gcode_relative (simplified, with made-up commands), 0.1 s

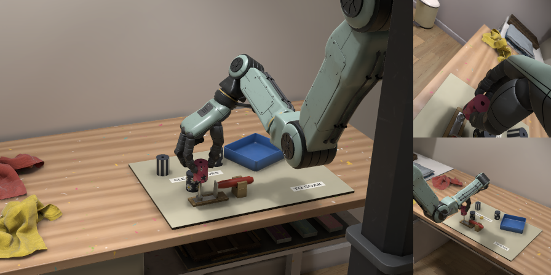R 601 90 127, 2 0 -100, 3 100 0, 29, tips 20 32 149, 30 80 150, 8 81 149, -13 51 67. Base. Camera -833 725 933, 83 -37 -42, -40 -92 2

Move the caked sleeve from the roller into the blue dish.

G91 G1 X0.0 Y0.0 Z0.0 A0.0 B0.0 C0.0 S14.5
